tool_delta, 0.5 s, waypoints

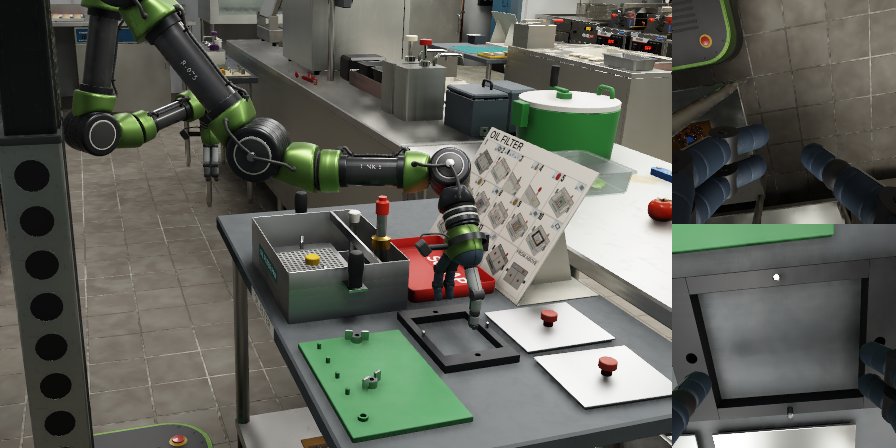R 229 582 1230, 0 100 0, -31 0 95, 99, tips 0 -59 146, 12 58 147, -12 58 147. L -331 585 2059, 0 100 0, -5 0 100, 22, tips 0 20 146, 12 -19 146, -12 -19 146. Base. Camera 650, 1 33 94, 100 -2 0

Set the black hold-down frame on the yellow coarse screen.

R500500550500500500511t500493500i500506500m500507500 L500500500500500500501t500500500i500500500m500499500 B500500500
